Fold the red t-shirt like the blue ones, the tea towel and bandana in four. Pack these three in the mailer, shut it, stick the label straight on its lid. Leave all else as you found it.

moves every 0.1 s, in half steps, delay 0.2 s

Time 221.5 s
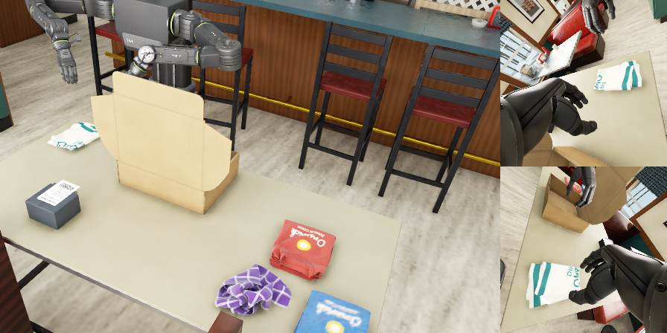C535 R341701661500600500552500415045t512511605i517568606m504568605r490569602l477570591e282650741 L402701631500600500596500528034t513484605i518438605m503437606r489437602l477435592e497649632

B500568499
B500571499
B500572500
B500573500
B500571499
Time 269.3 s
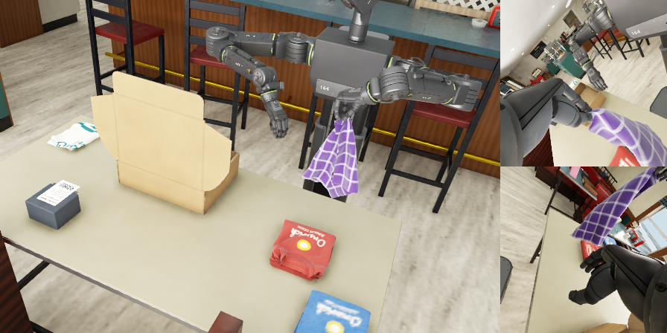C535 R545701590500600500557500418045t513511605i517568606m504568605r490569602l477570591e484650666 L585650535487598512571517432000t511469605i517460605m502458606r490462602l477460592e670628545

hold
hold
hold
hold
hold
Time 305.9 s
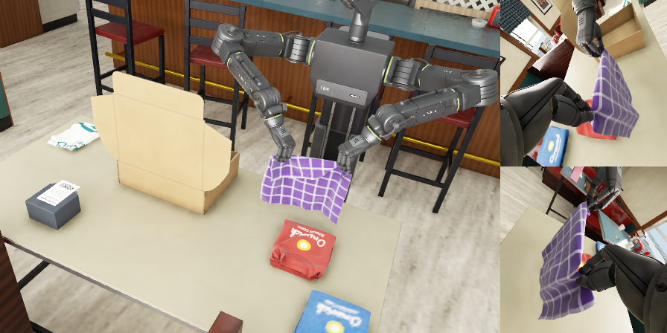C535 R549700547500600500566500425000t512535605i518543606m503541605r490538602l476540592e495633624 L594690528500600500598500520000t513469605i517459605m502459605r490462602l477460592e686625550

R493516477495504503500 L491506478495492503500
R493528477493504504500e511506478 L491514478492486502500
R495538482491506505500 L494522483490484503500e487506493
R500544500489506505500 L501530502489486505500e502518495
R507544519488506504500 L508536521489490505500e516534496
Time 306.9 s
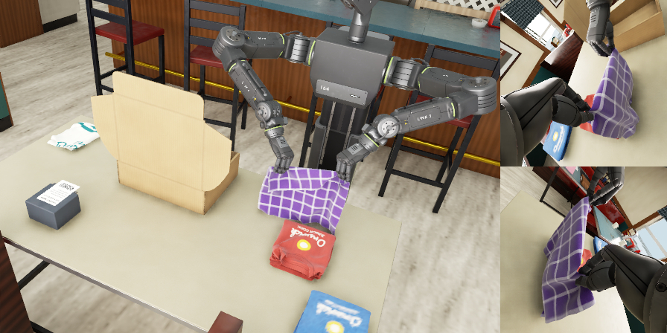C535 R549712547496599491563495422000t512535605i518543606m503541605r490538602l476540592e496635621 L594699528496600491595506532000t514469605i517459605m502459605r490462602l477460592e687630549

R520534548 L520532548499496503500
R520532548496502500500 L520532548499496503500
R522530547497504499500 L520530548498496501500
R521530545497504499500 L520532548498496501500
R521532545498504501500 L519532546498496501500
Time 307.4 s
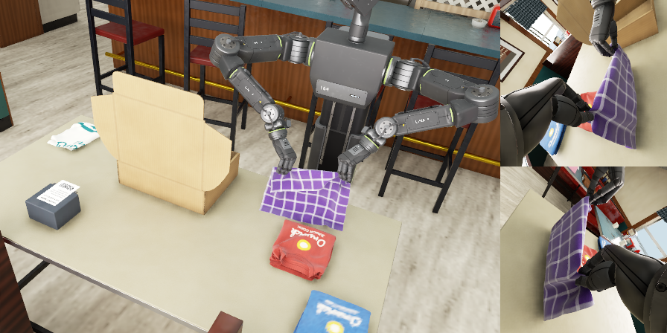C535 R553719556495599488561494421000t512535605i518543606m503541605r490538602l476540592e493643625 L598706536495599489594509534000t514469605i517459605m502459605r490462602l477460592e692637550

R519534546 L519534546500496500500
R519534546500502500500 L518534545502496499500
R519534546502502499500 L518534545502496499500
R518534545504502498500 L518534545504496498500
R518536545504502498500 L520534544504496498500
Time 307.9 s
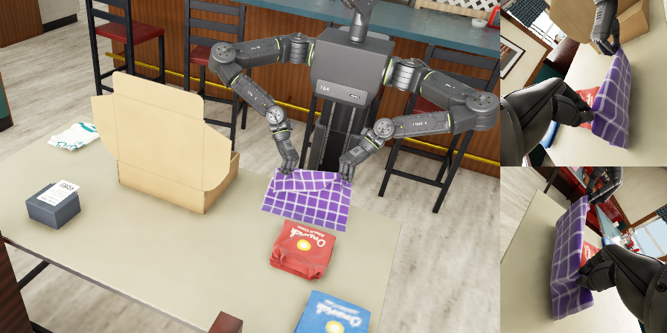C535 R557726565494599488560493420000t512535605i518543606m503541605r490538602l476540592e491653629 L601713545495599488593509537000t514469605i517459605m502459605r490462602l477460592e696644551

R520536544504502498500 L520536544504496498500
R518536545504502498500 L520536544504496500500e503526505
R518536545504502498500 L518536545
R516534541504502498500 L516534541502496499500
R516530537504502498500 L515530537502498499500
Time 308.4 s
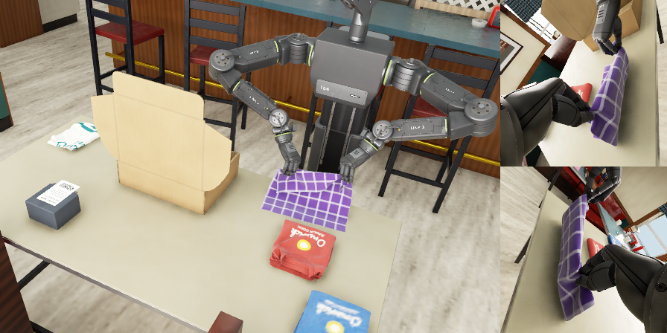C535 R561733573495599490558495419000t512535605i518543606m503541605r490538602l476540592e490660633 L605720554496599491592508540000t514469605i517459605m502459605r490462602l477460592e698650553

R512524528 L512522528502498499500
R509516518 L507516519502498499500
L505508511
R503504505
L502500504
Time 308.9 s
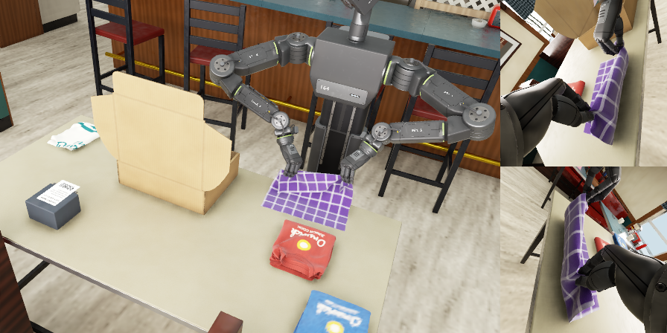C535 R563738579496600492557495418000t512535605i518543606m503541605r490538602l476540592e491666635 L608725560496600492591507541000t514469605i517459605m502459605r490462602l477460592e698655553

hold
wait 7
R501498502
R500494500 L500498500
R499490498498502501500e498492496 L498498496498500501500
R495480496494502501500e497488499 L495496489495500503500
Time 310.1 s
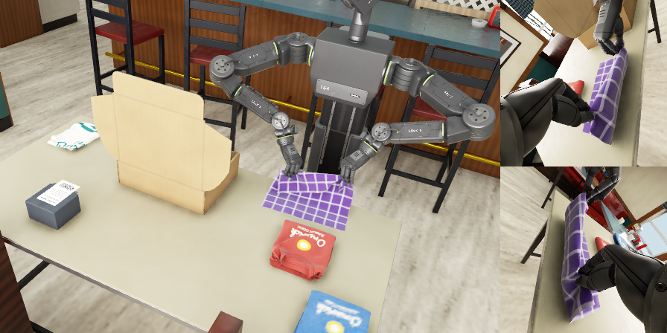C535 R563739579496600492557496418000t512535605i518543606m503541605r490538602l476540592e491666635 L608725560497600492591506542000t514469605i517459605m502459605r490462602l477460592e698655554

R494472492490502503500 L491494482491500505500
R492464484488502504500 L488492472489500505500
R490462480488502506500 L485494465488500506500
R488464472486502507500 L482496460483500506500
R486470469481502507500 L481498458481500507500
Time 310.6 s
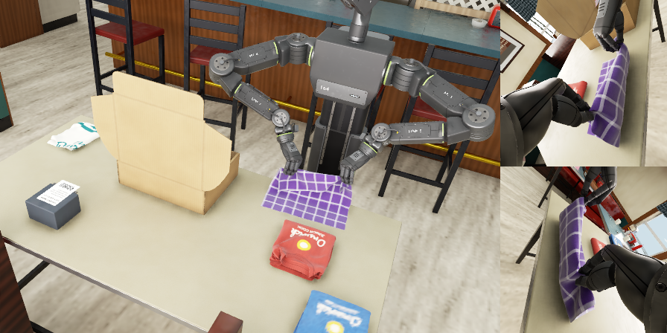C535 R562735578495599488556493418000t512535605i518543606m503541605r490538602l476540592e490664635 L607725557495599488591509541000t514469605i517459605m502459605r490462602l477460592e698655553

R485478467481502507500 L483502457479498508500e488510495
R485486465479502508500 L483506457480496510500e484514495
R485490465479502508500 L483512457480496510500
R484494463479502508500 L481518458480496510500
R484496463479502508500 L482522460480496510500
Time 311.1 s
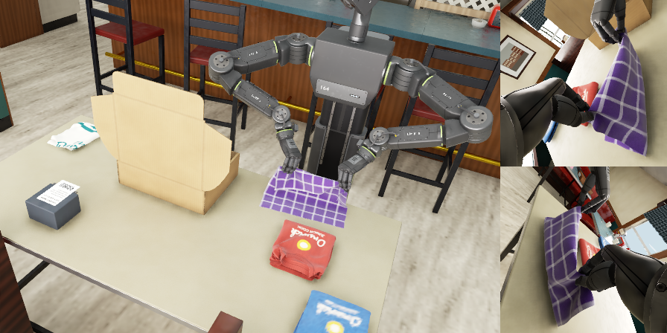C535 R559729571490597477556486418000t512535605i518543606m503541605r490538602l476540592e490663636 L603725548490597477590519540000t514469605i517460605m502459605r490462602l477460592e696657553

R485500465479502508500 L483528462480494510500
R485508467481502507500 L485534467483494511500
R485516471483502506500 L487538471485496510500
R490518476485502505500 L491538478487496509500
R491520482488502504500 L493536481488496506500
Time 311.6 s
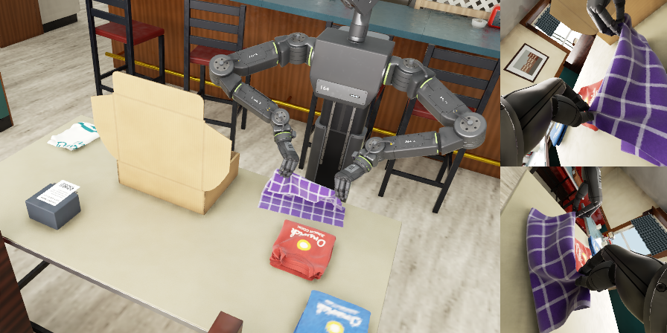C535 R556729562484592463556478420000t512535605i518543606m503541605r490538602l476540592e491668636 L599730539484592464586531540000t514469605i517460605m502460605r490462602l477460592e693665552

R495516487490502503500 L495528489
R496512493 L496520493493498504500
R498508496
hold
L501500502
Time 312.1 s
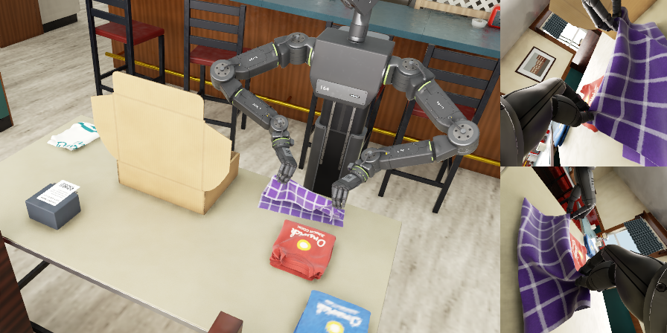C535 R554733558481588457555474421000t512535605i518543606m503541605r490538602l476540592e492672636 L597736535482589457584537540000t514469605i517460605m503460605r490462602l477460592e691670553

hold
hold
hold
hold
L503500501
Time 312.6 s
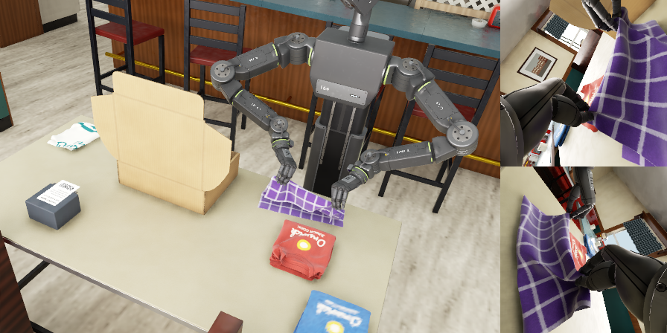C535 R554733558481588457555473421000t512535605i518543606m503541605r490538602l476540592e492672636 L597737535481588457584537539000t514469605i517460605m503460605r490462602l477460592e691671553

hold
hold
hold
hold
hold
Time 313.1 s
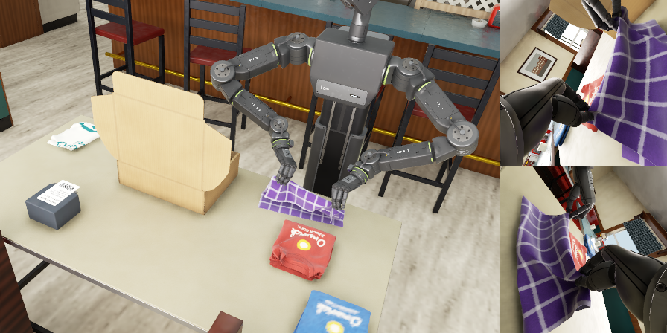C535 R554733558481588457555473421000t512535605i518543606m503541605r490538602l476540592e492672636 L597737535481588457584537539000t514469605i517460605m503460605r490462602l477460592e691671553

hold
hold
hold
Lt503476489
hold
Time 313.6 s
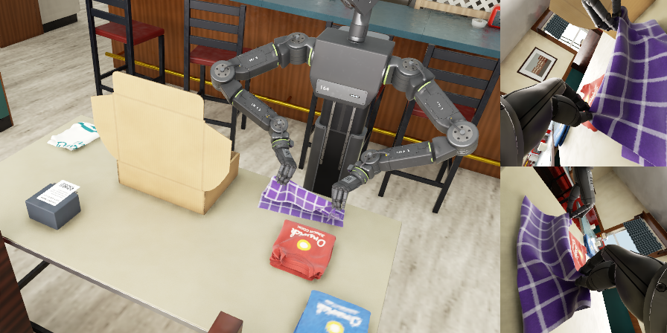C535 R554733558481588457555473421000t512535605i518543606m503541605r490538602l476540592e492672636 L597737535481588457584537539000t512468605i517459605m504465602r490462602l477460592e691671553

hold
hold
hold
hold
hold
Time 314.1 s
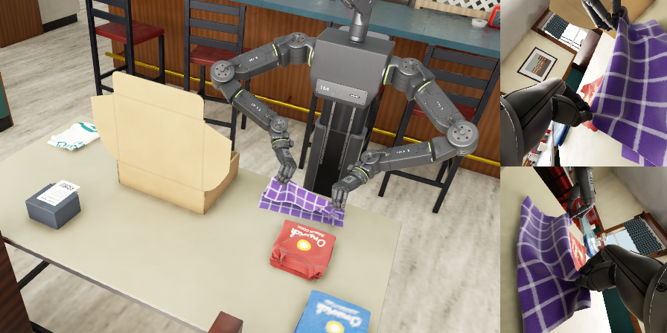C535 R554733558481588457555473421000t512535605i518543606m503541605r490538602l476540592e492672636 L597737535481588457584537539000t512467605i517459605m504465602r490462602l477460592e691671553

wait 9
Li498514493
hold
hold
hold
hold
hold
hold
R501500502 L502498504500498500500
R498502501498500501500 L504498507499496498500
R497508499 L505500513498492496500
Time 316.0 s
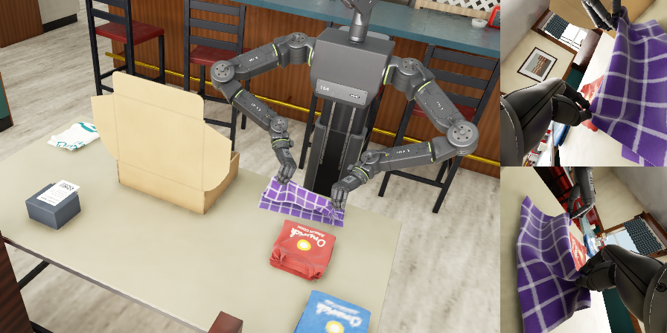C535 R554733558481588457555473421000t512535605i518543606m503541605r490538602l476540592e492672636 L597737535481588457584537540000t512465604i520458605m503464603r490462602l477460592e691671553

R496514500496500502500 L508502521496486493500
R496520500 L509504527494482492500e479514495
R494522501496500502500 L511506530493478490500
R495522503496500502500e505512502 L511506530493476490500
R496524505496500500500e505514502 L511508530493476490500i496515493
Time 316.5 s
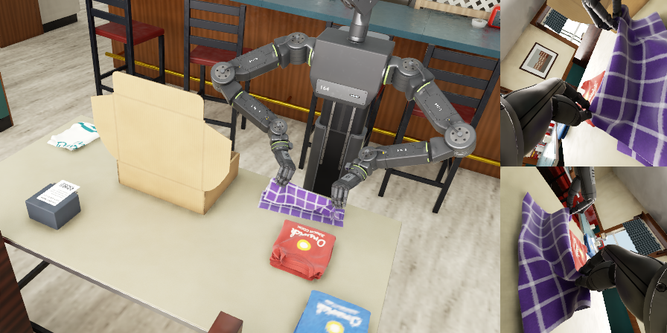C535 R553735558481588456555473421000t512535605i518543606m503541605r490538602l476540592e493673636 L599737538488588454582535545000t512465604i520458605m503464603r490462602l477460592e690672553

R497526508497502499500 L510514529497480495500
R502526513499504498500 L510518529499484498500
R506524520503506496500 L508522525503488501500
R507522523503506496500 L507522523504490503500
R508520525503504496500 L505522518504490503500
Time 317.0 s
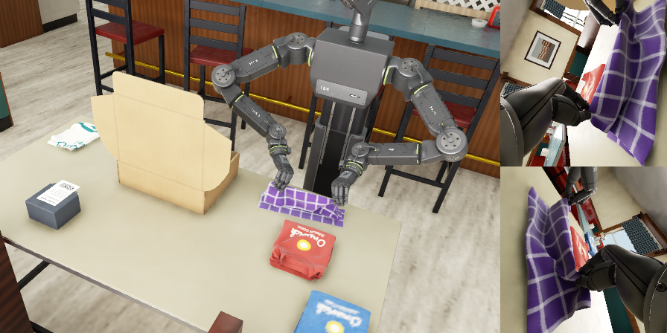C535 R552741559480587455554471421000t512535605i518543606m503541605r490538602l476540592e494677638 L601740544499587450576533556000t511465604i518457606m503464603r490462602l477460592e685679554

R506516524501504497500 L503520514504492503500
R506512520501502497500 L501516511e500522513
R503508514501502497500 L502512508501496502500e505520515
Le506516512
R503500505
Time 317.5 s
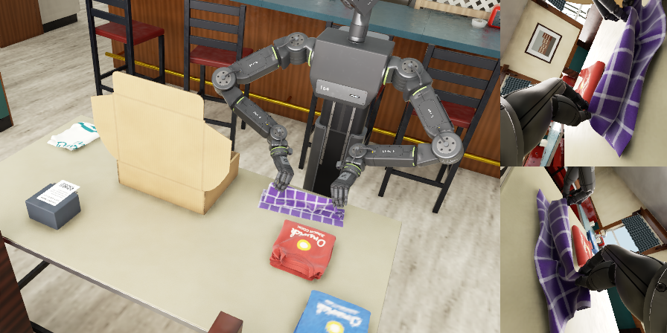C535 R554744563481588456551471419000t512534605i518543606m503541605r490538602l476540592e494679640 L602744546500588452573533560000t511465604i518457606m503464603r490462602l477460592e684682555

hold
R501498502
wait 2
R502496504502500499500 L502496504502502499500
R503494505504498498500 L502494508506502499500
R504488512510498497500 L505492513511506499500
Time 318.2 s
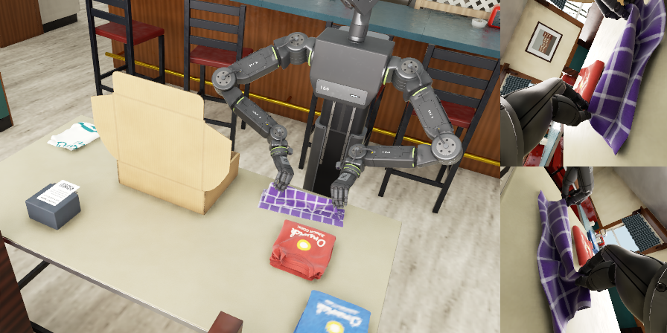C535 R554745564482588457551471419000t512534605i518543606m503541605r490538602l476540592e494680641 L602745546500588452572533561000t511465604i518457606m503464603r490462602l477460592e685684557

R504486516516496496500 L505488518517508498500
R506484520521496494500 L507486523523510497500
R507486523525494492500 L509488527527512495500
R507488523527494491500 L510490529529514496500
R507492523529492490500 L509496527529516496500
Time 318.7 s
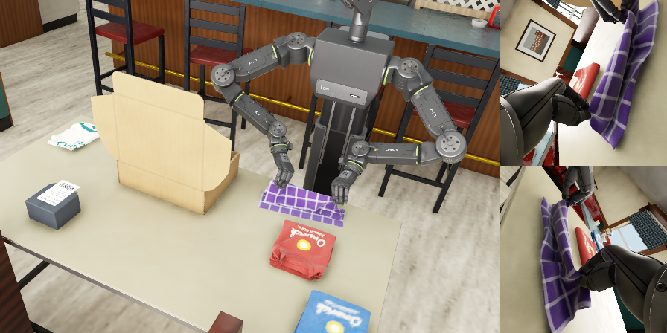C535 R554743566485592465552477418000t512535605i518543606m503541605r490538602l476540592e493676640 L603743550499592461575526561000t511465604i518457606m503464603r490462602l477460592e687681556

R507500523529492490500 L509500527529516499500
R506506521527492491500 L510506524530516501500
R506514520525494492500 L509510522528514502500
R505516518522494491500 L507512519525514501500
R505514513517496494500 L505510515519510502500
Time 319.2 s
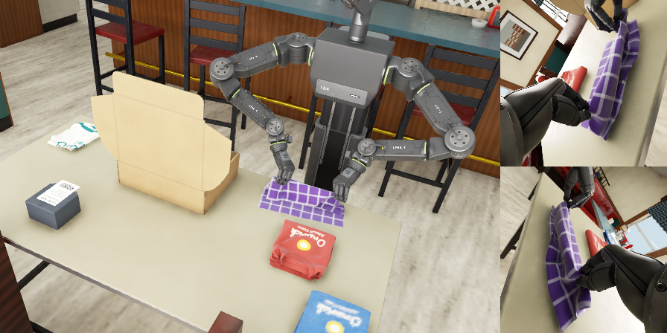C535 R556743571492598482555489417000t512535605i518543606m503541605r490538602l476540592e491669637 L604743555498598481582513556000t511465604i518458606m503464603r490462602l477460592e692676556

R503510510512496496500 L505508511513508500500
hold
R502502504504498498500 L502502504
hold
hold
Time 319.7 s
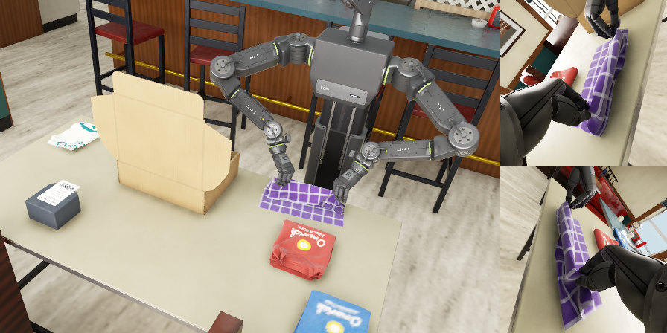C535 R557745573496600491557495418000t512535605i518543606m503542605r490538602l476540592e491666634 L605745558496600492585507552000t511465604i518458606m503464603r490462602l477460592e694673556

hold
Rt503524489i498484493r500501500 Lr500499501l500499500
Rt502513494i499493497m500501499r499508502l498506501 Lt503489495i499506497m500495501r499492502l497493501
Rt501493499i500511501m500515501r498518502l497517502 Lt502509500i500488501m499481503r499482502l497481502
Rt500479500i500522501m500525500r498530502l500526501 Lt502523501i500478501m499470504r499476500l499476501
Rt501475500i499523500m501523500r500520500 Lt502526501i499478500m500478502r500478499l502477499
Rt500480500i500518499r502510498l502513499 Li499482498m501485499
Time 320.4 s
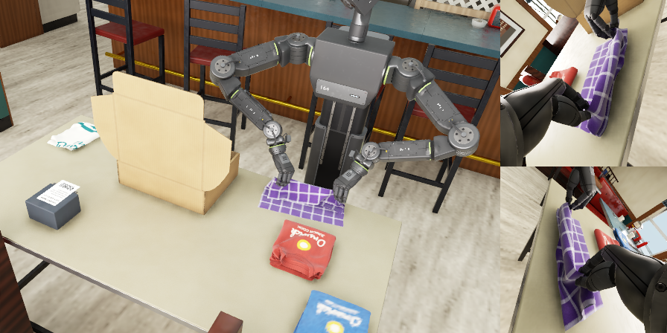C535 R557745573497600492557495418000t511534604i518544606m503545605r489545603l475546593e491666634 L605745558497600492585507552000t511465603i518456606m503459604r489455603l474454593e694673556

Rt500491499i500508498r502505498l502507498 Lt500508500i500492499m501494499r501492499
Ri500503499m500502500 Ll501497499
Lm500498500
Rr500501500
hold
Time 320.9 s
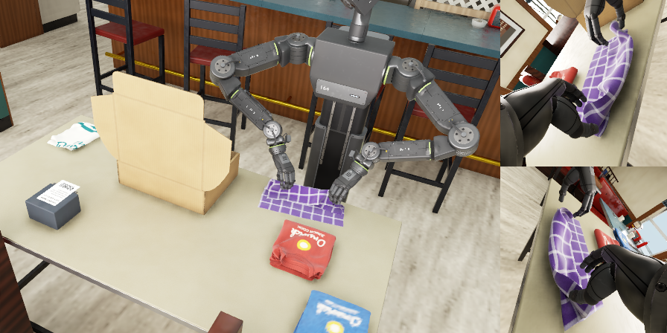C535 R557745573497600492557495418044t512511604i518568605m504567605r490567602l477569592e491666634 L605745558497600492585507552044t513489605i518432605m503433605r490432602l477431592e694673556

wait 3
Rt500501500
hold
hold
R501494502500498500500e500486491 L501492502502502499500
R499486503502496499500e500476487 L502484499504506498500
R498470501506490499500e497454481 L504470498505512497500e503462487
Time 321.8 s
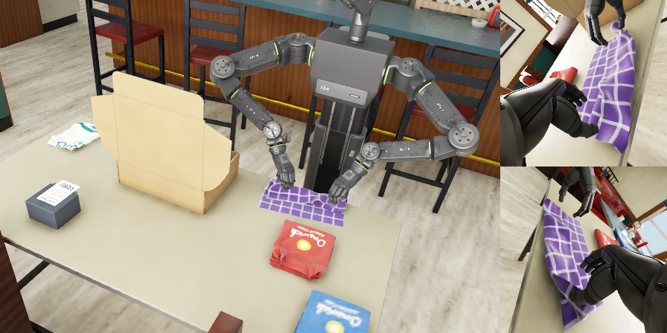C535 R557745573497600492557495418044t512511604i518568605m504568605r490568602l477570591e491666634 L605745558497600492585507552044t513489605i518432606m503432605r490432602l477430592e694673556

R496456502510484497500e495432478 L504458495509520495500
R494446501512478496500 L507448492511526495500
R489442501513476495500 L511444490512532494500
R484444499510474497500 L512444487509536495500
R477446498506474499500e516390469 L515446486505538497500
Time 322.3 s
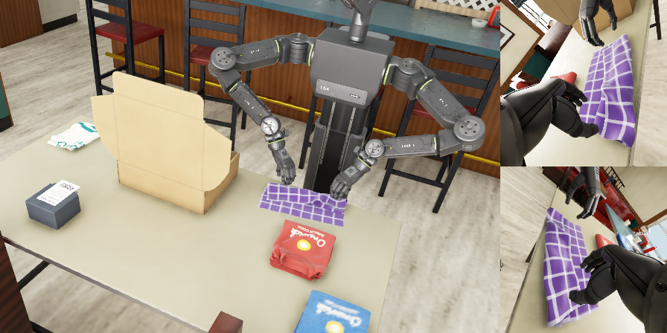C535 R556739574499600497564498424044t512511604i518568605m504568605r490568602l477570591e490657631 L606739557499600497591502542044t513489605i518432606m503432605r490432602l477430592e695666554

R472454498502474499500e523396470 L516454483502536499500
R465460498501478502500e519414484 L516460483500532500500
R462466495500480500500e506448504 L516466483500530500500e510454506
R459470494500480500500 L517472480500528500500e511462504
R462476497500482500500 L517476480500526500500e512474505
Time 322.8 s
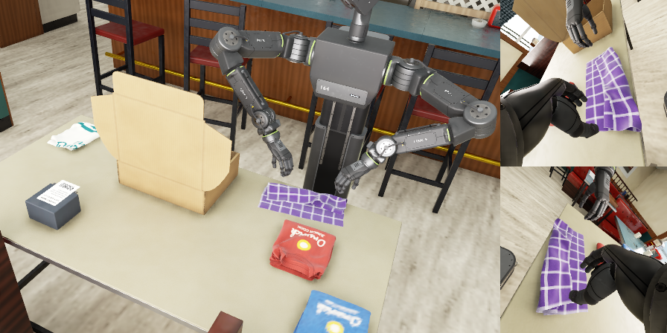C535 R550729573500600500577500437044t512511604i518568605m504568605r490568602l477570591e493634626 L609729553500600500599500517044t513489605i518432606m503432605r490432602l477430592e699650553

R471482501499484498500e471546553 L512482485500520500500e509482504
R479488504499488498500e480538540 L509488491500514500500e508494503
Re488526524 L504494495500508500500e504496498
L504498498
hold
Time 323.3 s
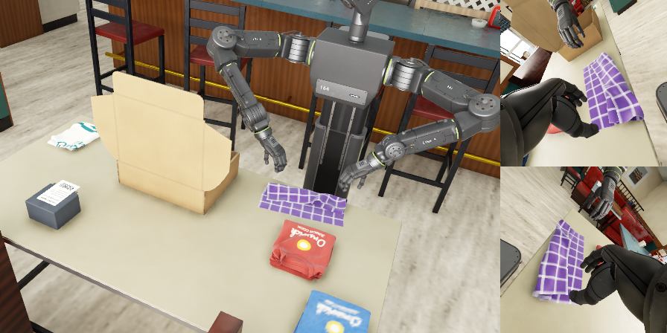C535 R544725573500600499583500445044t512511604i518568605m504568605r490568602l477570591e489640634 L612725550500600500600500504044t513489605i518432606m503432605r490432602l477430592e701647555

hold
R501498502
hold
R501498502500504500500 L501498502500498500500
R500500500500508500500e500506500 L501500502500494500500
R500502500500516500500e499508503 L500502500501486502500
R499502498501524497500 L499504498501476502500
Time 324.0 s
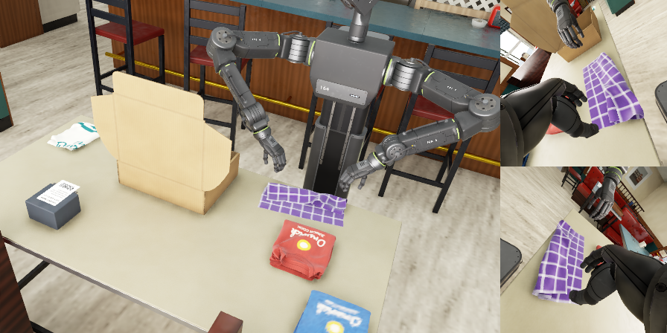C535 R544725572500600500583500444044t512511604i518568605m504568605r490568602l477570591e489640635 L612725550500600500600500504044t513489605i518432606m503432605r490432602l477430592e701647555

R498504496501534497500e496506509 L498504496502468504500
R498506496501540497500e495516512 L498506496502462504500
R500510496501544497500 L497508495502458504500
R499510494500546496500 L495510496502456504500
R498512492500548496500 L495510494502456504500
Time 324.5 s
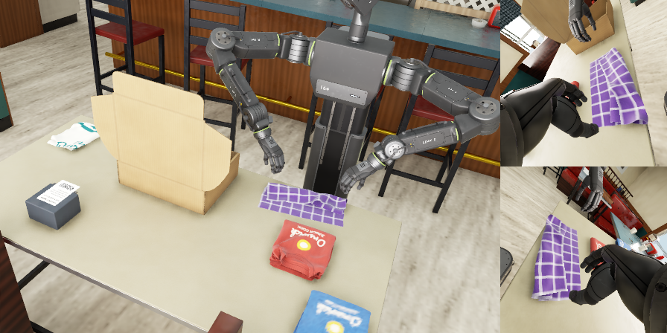C535 R544726572501600500571499429044t512511604i518568605m504568605r490568602l477570591e488642636 L612726549499600501598501522044t513489605i518432606m503432605r490432602l477430592e702650556

R498512492498548496500 L495512494502456504500
R497514490498548496500 L496514493502456504500
R497514490498548496500 L495516494502456504500
R499516489498548496500 L495516496502456504500
R499518489500548496500 L495516494502456504500
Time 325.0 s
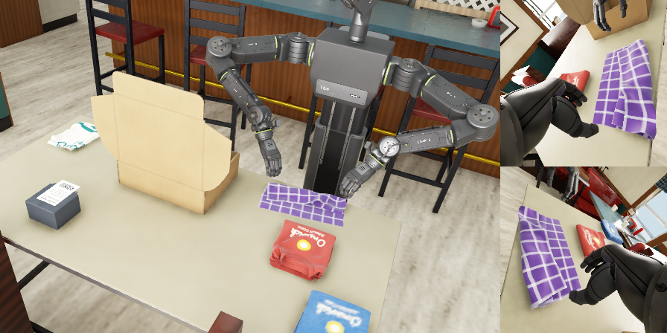C535 R543729570504600500545498411044t512511604i518568605m504568605r490568602l477570591e487651640 L610729548496600502587502550044t513489605i518432606m503432605r490432602l477430592e703657557

R499518489498548496500 L495518494502456504500
R499518489498548496500 L495520494501456502500
R499520489498548496500 L493520495501456502500e472530489
R500520487500548496500 L493520495501456502500e470530489
R500522487500548496500 L494522496502456504500e468530489
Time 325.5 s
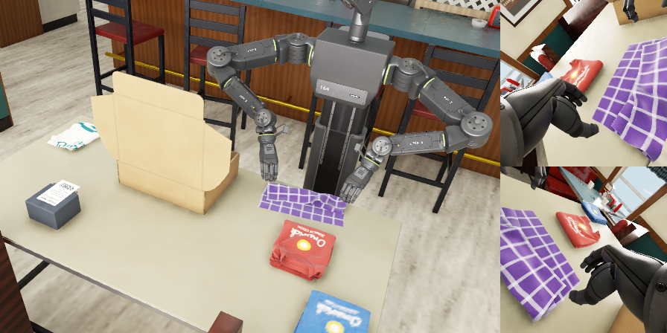C535 R543733567506600498513497401044t512511604i518568605m504568605r490568602l477570591e488661642 L609733546493600503567503574044t513489605i518432606m503432605r490432602l477430592e700664556

R500522487500546496500 L493522495502456504500
R500524487499546498500 L493522495502456504500
R500522487499546498500 L493522495501456502500
R500524487499548498500e523536470 L493524495501456502500
R501524488498548496500e523526466 L494526496501456502500
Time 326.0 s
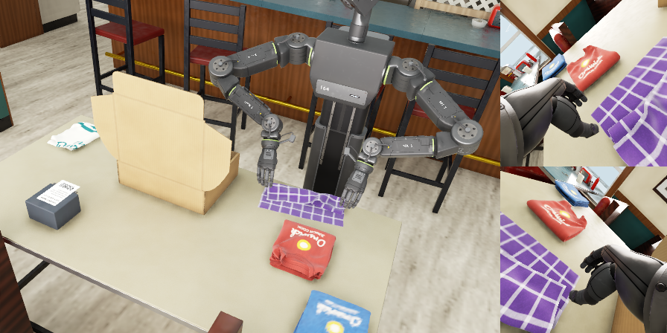C535 R543737564508600496480498402044t512511604i518568605m504568605r490568602l477570591e490669638 L608737544491600502542502591044t513489605i518432606m503432605r490432602l477430592e694670555

R502526486498548496500e526526462 L491526496502454504500
R503528485498546496500e527530461 L488530499500454504500e438506475
R504532482498546496500e533536463 L485532501500454504500e401456447
R504534482497546499500 L485534497499454503500e369418432
R502532481497544499500 L487530493498456501500e365414441
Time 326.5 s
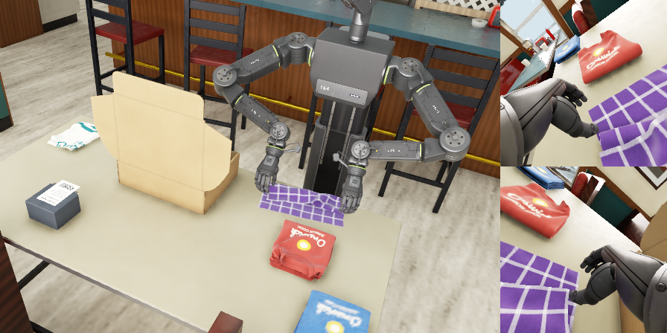C535 R543743561509599492450498414044t512511604i518568605m504568605r490568602l477570591e495675632 L606743544488599500512501599044t513489605i518432606m503432605r490432602l477430592e686677553

R503532485497540499500 L493528490498460501500e379432461
R503524487497532499500 L495520494498468501500e410456478
R504516491497522499500 L496514497498478501500e436476490
R504508495497514499500 L497508499e464488496
R502504499500506500500 L500504500499494498500
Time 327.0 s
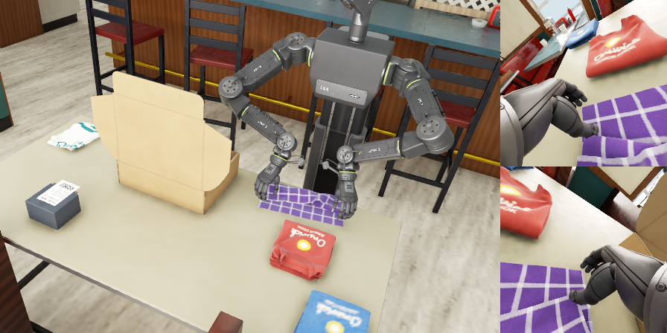C535 R543749557508599488427498432044t512511604i518568605m504568605r490568602l477570591e502683625 L603749542486599496483502599044t513489605i518432606m503432605r490432602l477430592e661663543

hold
hold
hold
R503502501 L501502502
R504506500 L499506503
R506512499 L500512504
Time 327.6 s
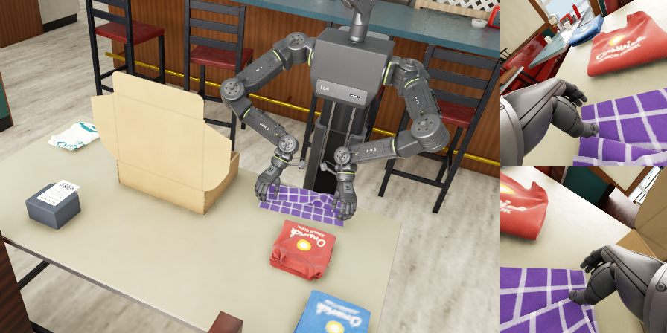C535 R543750556508599488425498434044t512511604i518568605m504568605r490568602l477570591e503684625 L603750542487599495480502598044t513489605i518432606m503432605r490432602l477430592e658662543

R506518499 L500518504
R507520496 L498520505
R507522496 L498522505
R507518496 L498518505
R506514499 L499514503
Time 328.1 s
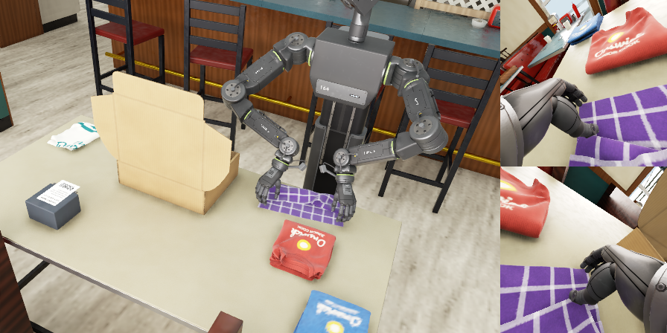C535 R544753556508599488425498434044t512511604i518568605m504568605r490568602l477570591e505686624 L602753543487599495480502598044t513489605i518432606m503432605r490432602l477430592e657665543

R504508500
L501504502
hold
hold
Rt500505500i500495500m500495500r500495500l500494500 Lt500495500i500505500m500505500r500505500l500505500
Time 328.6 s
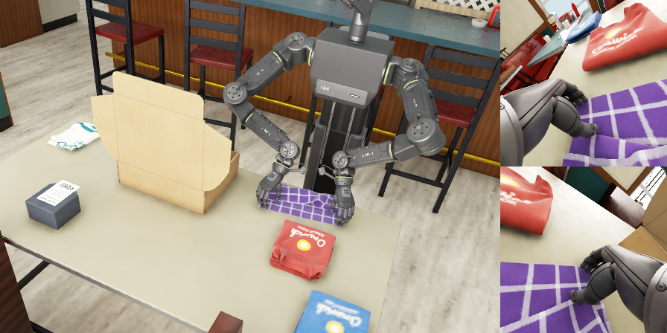C535 R545755555507599488425498434045t512511604i518568605m504568605r490568602l477570591e506687624 L602755543487599495481502598044t513489605i518432606m503432605r490432602l477430592e657667544

R504500503
Ri500495500r500495500l500494500 Lt500495500i500505500r500505500l500505500
R505500504t500504500i500495500m500495500r500495500l500494500 Lt500495500i500506500m500505500r500505500l500505500
Ri500495500m500495500r500495500l500495500 Lt500495500i500506500m500505500r500505500l500505500
R505500504t500503500r500495500l500495500 Li500506500r500505500l500505500
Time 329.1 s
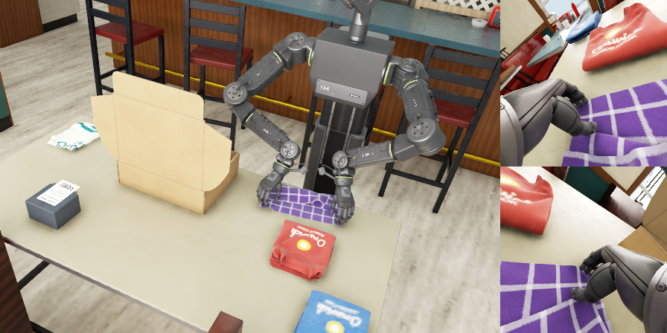C535 R546755555507599488425498434035t512516604i518563605m504564605r490563602l477563592e506687624 L602755543487599495481502598036t513486605i518437606m503437605r490437602l477435592e657667544

Rt500503500i500496500m500496500r500495500l500495500 Lt499495500i500506500m500504501r500505500l500505500
Rt500504500i500496500m500496500r500495500l500495500 Lt499495500i500506500m500504501r500505500l500505500
R504500503i500496500m500496500r500495500l500495500 Lt499494500i500506500m500505501r500505500l500505500
Rt500504500i500495500m500496500r500495500l500495500 Lt500494500i500506500m500505500r500505500l500505500
R504500503t500504500i500496500m500496500r500495500l500495500 Lt500494500i500506500m500505500r500505500l500505500
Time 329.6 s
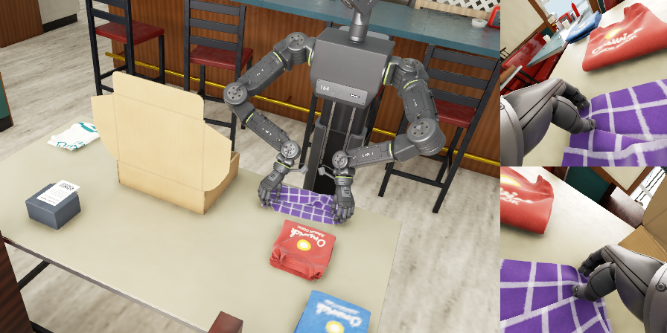C535 R546755556507599488425498434024t513520604i517556605m504557605r490555602l477555592e506687624 L602755543487599495481502598023t513480605i518446606m503443605r490444602l477443592e657666544

R502500504t500504500i500495500m500496501r500495500l500495500 Lt500494500i500507500m500505500r500505500l500505500
R502500504t500504500i500495500m500496501r500495500l500495500 Lt500493499i500507499m500505500r500505500l500505500
R502500504t500504500i500495500m500496501r500494500l500495500 Lt500493499i500507499m500505500r500505500l500505500
R505502504t500504500i500495500m500496500r500494500l500495500 Lt500493499i500506498m500505500r500505500l500505500
Rt500505500i500495500m500496500r500494500l500495500 Lm500504501r500505500l500505500
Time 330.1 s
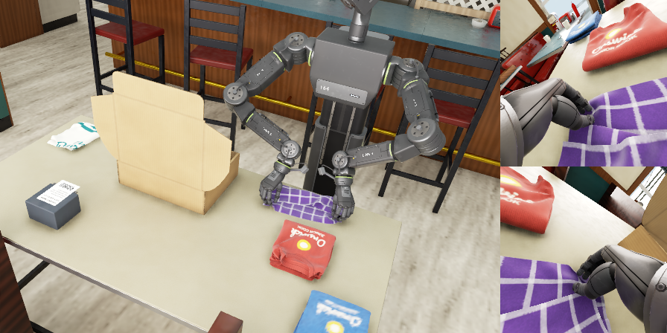C535 R546755556507599488425498434013t513525604i517550605m504551605r490548602l476548592e506687624 L602755543487599495481502598006t513472605i518456606m503451605r490452602l477450592e657667544

Rt500505500i500495500m500496500r500494500l501495500 Lt499495500i500503499m500504501r500505500l500505500
Rt500505500i500495500m500496501r500495500l501496500 Lt499495500m500504501r500505500l500505500
Rt500505500i500494499m499496501 Lt499494500m500503500r500505500l500505500
Rt500505500i500494499m499496501l500498500 Lt499492499m500500499
Rt500505500m500496501 Lt499490498m500499499
